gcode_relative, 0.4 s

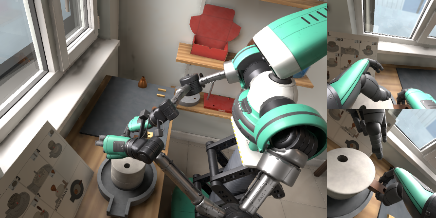R 499 60 130, 3 -1 -100, 100 -8 3, 20, tips 15 28 124, 23 64 125, 5 63 125, -10 43 56, -22 42 51. L 565 139 216, 13 -70 -71, -98 -17 0, 65, tips 15 -6 124, 23 -87 126, 6 -87 125, -10 -40 66, -21 -39 59. Base. Camera 453 683 849, -6 -76 -64, -99 -5 14

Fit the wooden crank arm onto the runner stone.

T1 G91 G1 X3.5 Y-0.7 Z0.9 A-0.2 B0.0 C1.9 S5.6
T2 G91 G1 X0.0 Y0.0 Z0.0 A0.0 B0.0 C0.0 S65.3
